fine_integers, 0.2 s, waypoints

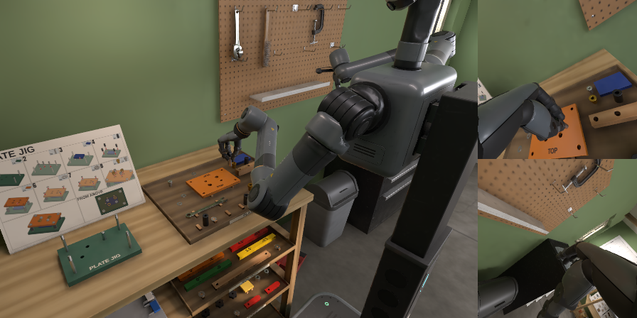R 474 -470 305, -5 -36 -93, 49 -82 29, 96, tips 17 -13 122, 29 106 123, 6 107 125, -18 107 121. L 555 147 118, 0 0 -100, -97 -25 0, 0, tips 17 -38 123, 24 -52 125, 6 -56 125, -13 -42 57. Base. Camera -226 828 687, 64 -59 -49, -67 -74 1
47406,-46997,30544,27019,6989,-2023,9600,1686,-1275,12192,2906,10601,12348,560,10704,12460,-1797,10684,12107,55485,14651,11840,24854,-19184,12,0,1704,-3812,12301,2391,-5198,12462,560,-5584,12457,-1348,-4205,5665,0,0,0

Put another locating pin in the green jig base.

47407,-46944,30554,26996,6975,-2060,9600,1682,-1267,12195,2905,10593,12351,560,10697,12462,-1797,10676,12109,54817,24714,12344,25568,-18320,-49,21,1796,-4677,12000,2406,-4925,12301,560,-5144,12222,-1322,-4075,5806,44,1,1
